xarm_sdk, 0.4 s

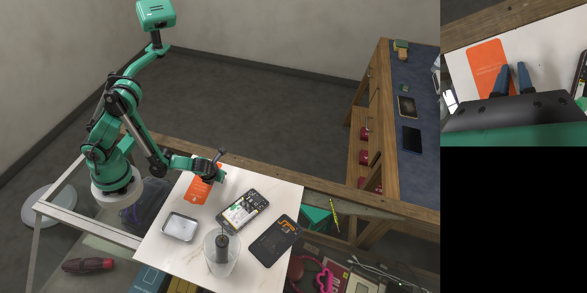R 273 140 24, 7 51 -86, 99 -13 0, 13. Camera 462 -348 728, -24 64 -74, 94 35 0
arm.set_servo_cartesian([273.3, 139.5, 23.5, 180.0, -31.2, 82.7])
arm.set_gripper_position(151)

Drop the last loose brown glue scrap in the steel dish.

arm.set_servo_cartesian([273.3, 139.6, 23.3, 180.0, -31.1, 82.7])
arm.set_gripper_position(61)
